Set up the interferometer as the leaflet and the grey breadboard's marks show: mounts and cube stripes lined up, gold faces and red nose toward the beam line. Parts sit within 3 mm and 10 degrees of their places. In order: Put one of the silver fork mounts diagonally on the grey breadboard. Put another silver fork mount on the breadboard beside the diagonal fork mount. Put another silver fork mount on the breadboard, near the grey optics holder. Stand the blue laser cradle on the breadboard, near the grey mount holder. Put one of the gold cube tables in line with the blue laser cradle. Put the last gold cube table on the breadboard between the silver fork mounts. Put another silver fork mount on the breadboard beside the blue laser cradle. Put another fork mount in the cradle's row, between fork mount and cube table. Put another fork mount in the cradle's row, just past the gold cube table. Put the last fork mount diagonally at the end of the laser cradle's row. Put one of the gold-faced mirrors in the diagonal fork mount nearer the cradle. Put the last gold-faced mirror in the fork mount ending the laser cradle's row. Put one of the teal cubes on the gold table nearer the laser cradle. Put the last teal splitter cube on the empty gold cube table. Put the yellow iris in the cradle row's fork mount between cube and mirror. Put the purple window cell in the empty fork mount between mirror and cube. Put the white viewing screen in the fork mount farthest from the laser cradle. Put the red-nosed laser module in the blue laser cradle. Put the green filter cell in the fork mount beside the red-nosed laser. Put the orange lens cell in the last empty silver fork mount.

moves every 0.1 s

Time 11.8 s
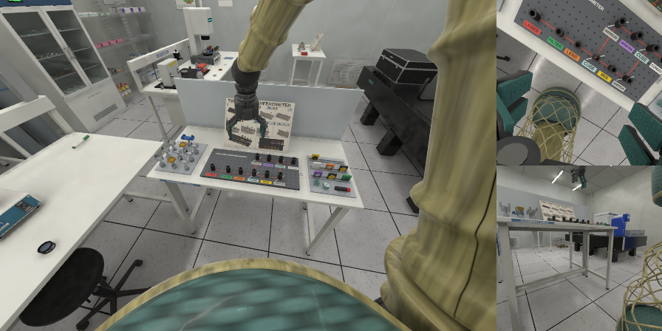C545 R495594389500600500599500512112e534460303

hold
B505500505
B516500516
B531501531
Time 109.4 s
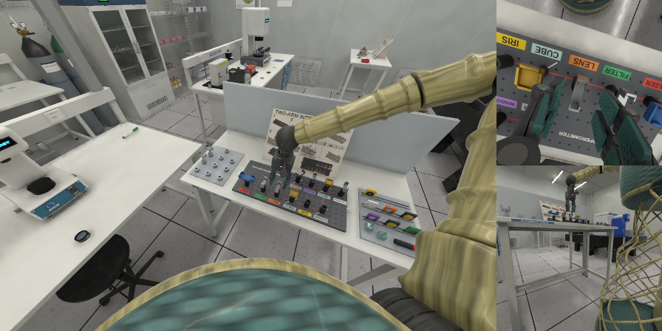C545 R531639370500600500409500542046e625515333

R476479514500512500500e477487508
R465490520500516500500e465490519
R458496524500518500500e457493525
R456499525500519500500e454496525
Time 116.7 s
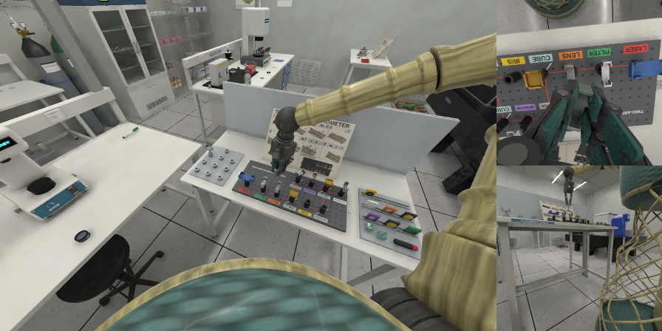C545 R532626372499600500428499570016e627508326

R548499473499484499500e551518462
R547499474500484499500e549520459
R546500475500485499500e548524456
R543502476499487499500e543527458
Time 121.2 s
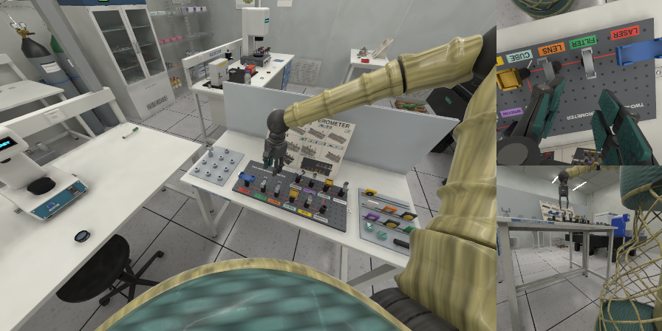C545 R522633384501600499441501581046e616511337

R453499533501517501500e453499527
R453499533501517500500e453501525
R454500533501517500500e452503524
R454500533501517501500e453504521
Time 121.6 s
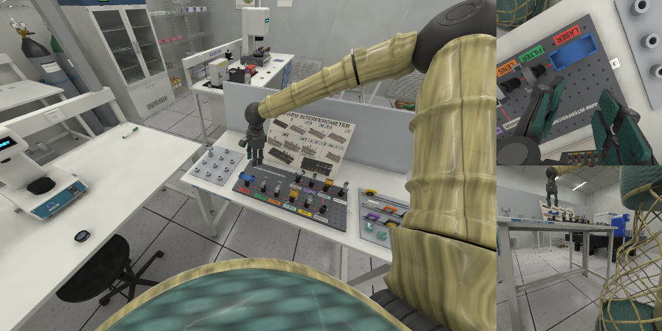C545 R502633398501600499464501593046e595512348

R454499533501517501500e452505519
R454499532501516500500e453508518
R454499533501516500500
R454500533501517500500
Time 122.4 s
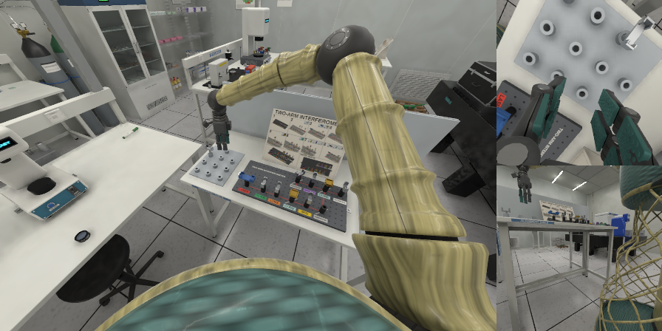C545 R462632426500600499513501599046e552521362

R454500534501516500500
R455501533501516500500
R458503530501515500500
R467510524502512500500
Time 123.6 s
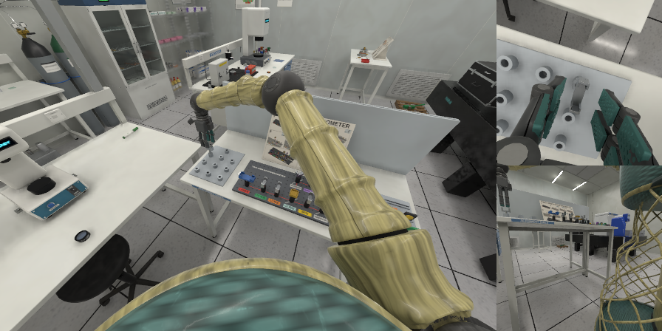C545 R439643443500600500539501592046e521544365

hold
hold
R501499500
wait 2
R500500499
hold
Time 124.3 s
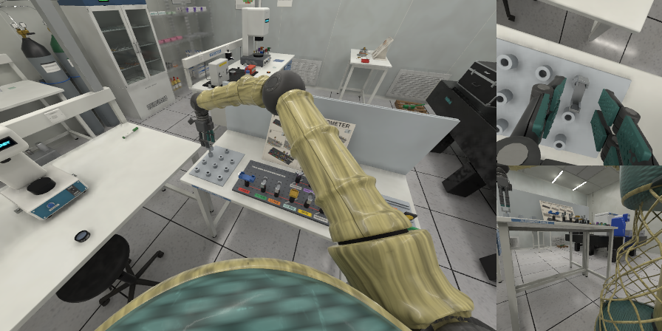C545 R439643443500600500539500592046e521543365

hold
R500502500
R500505499
R500510499
R500514500
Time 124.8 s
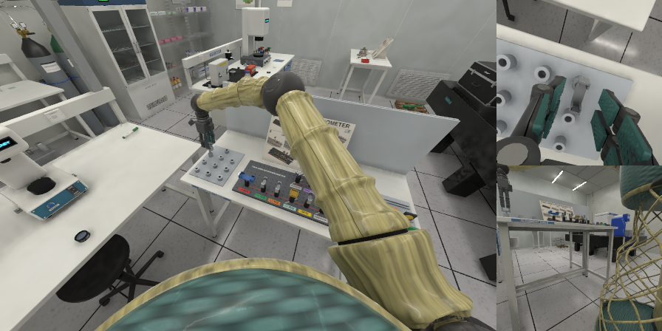C545 R439645443500600500539500592046e521545365

R500516500
R500515500
R500511499
R500507499
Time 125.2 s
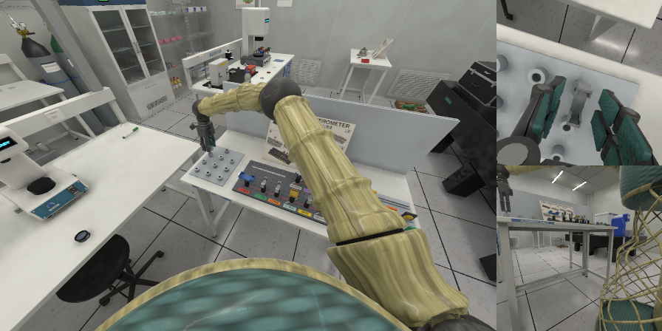C545 R439651443500600499539501592046e520548366

R500503500
hold
hold
R500499500500500499460
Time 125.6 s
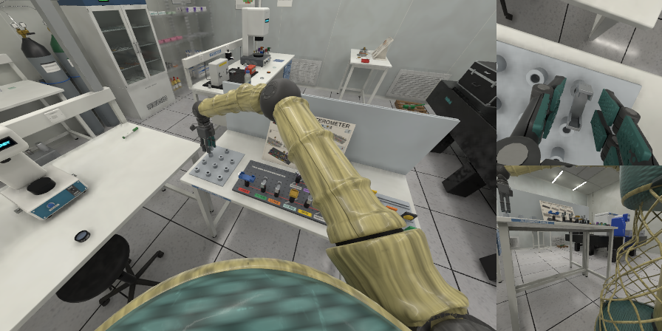C545 R439652443500600500539500592046e520549366

R500499500500500499460
R500500500500500500460
R500500500500500500473
hold
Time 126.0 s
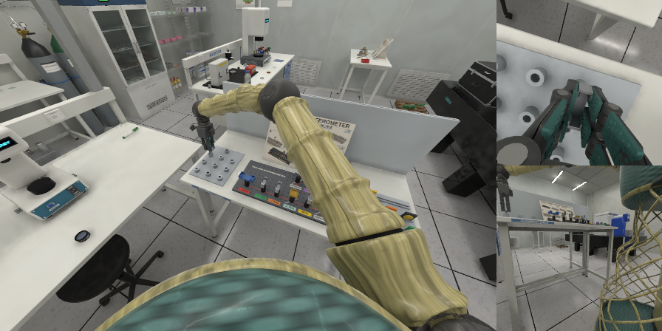C545 R439652443500600499539500592016e519549366

hold
R500499500
R500494500
R500487500
R500473499
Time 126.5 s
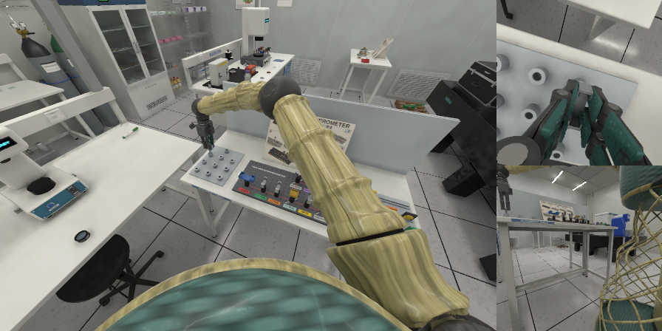C545 R439648443500600499539500592016e520547365

R501463498e509480497
R505456496500498500500
R511458493500495500500
R522467486500494500500
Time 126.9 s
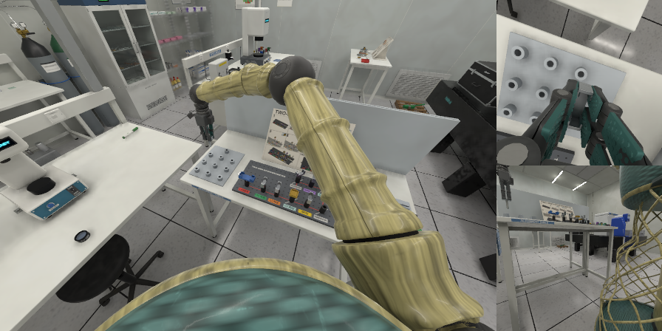C545 R442631441500600501535499594016e525535364

R532480477499494500500
R541491472499494500500
R546496470499493500500e552473494
R547499468499493500500e553477493
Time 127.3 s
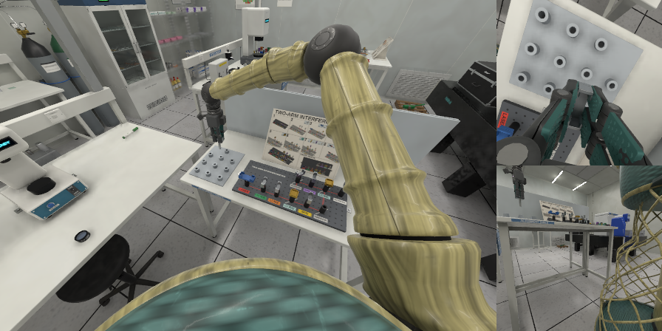C545 R460627429500600501526499597016e544521361

R547499468499493500500
R547499468499493500500
R546499468499493500500
R547500468499493499500e547485486
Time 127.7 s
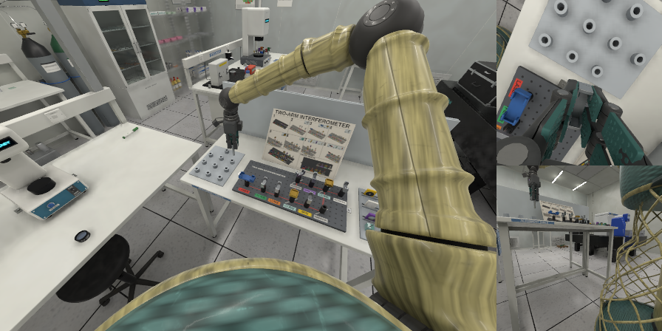C545 R480627415499600501516499599016e565511356

R547500468499493499500
R547499468499493500500
R547499468499493500500e546490481
R547499468499493499500e546492480
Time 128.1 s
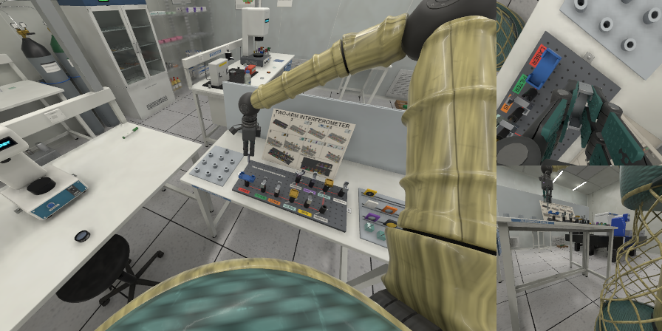C545 R500626402499600501505499600016e585505348

R547499468499493499500e546493478
R547499468499492499500e546495476
R546500468499492499500e545497475
R546500468499493500500e547498472
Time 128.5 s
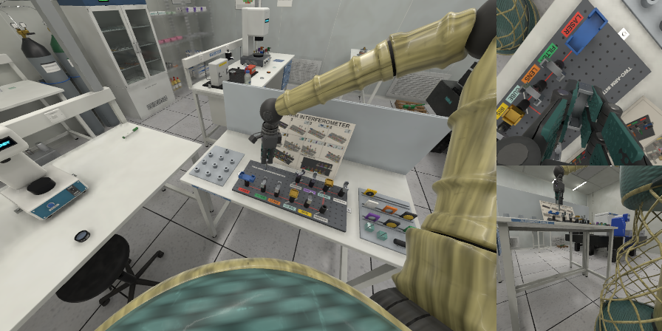C545 R521626388500600501494499600016e605503338

R547499468499493500500e547500470
R547499469499493499500e546503468
R547500468499493499500e546505466
R546500468500493499500e547508463
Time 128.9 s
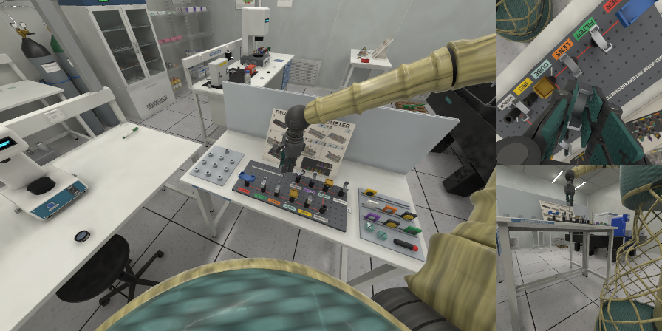C545 R541626375499600500484500599016e626504323

R546499468500493499500e548511460
R547499468499493499500e548515456
R547499469499493499500e548519453
R547499469499493499500e548525450
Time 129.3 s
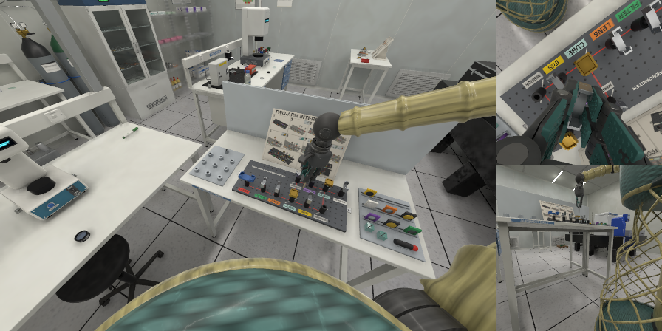C545 R561625361499600501473499596016e648511304

R546500469499493499500e547531447
R541502471499494499500e541535450
R536505475499495499500e535538455
R526513482499496498500e525533471
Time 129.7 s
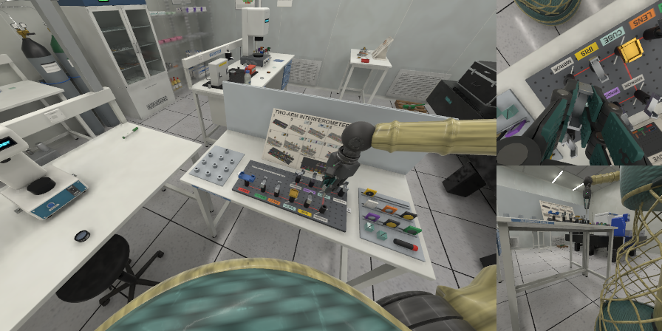C545 R578627350499600500465499594016e667527282

R517522488e514525487
R509525494500499499500e505512497
R502521498e500507504
R500513499
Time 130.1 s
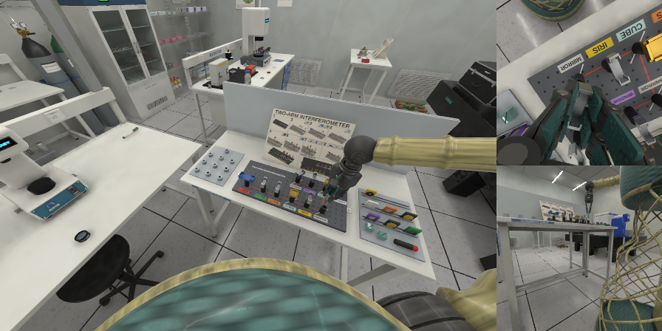C545 R581636347500600500464500593016e671535279

R499507499
R499502500500500500500
hold
hold
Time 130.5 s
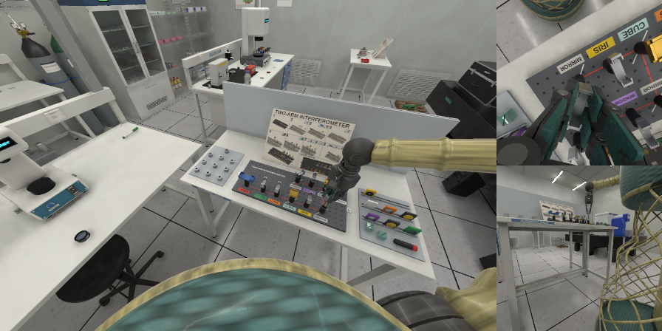C545 R581638348500600500464500593016e670535280

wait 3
R499500499
hold
hold
R499499500
hold
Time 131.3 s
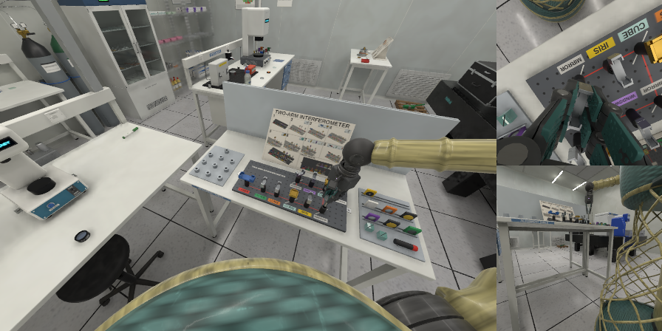C545 R581638347500600500464500593016e670535280

R499501500
R500504500
R500509500
R500515500
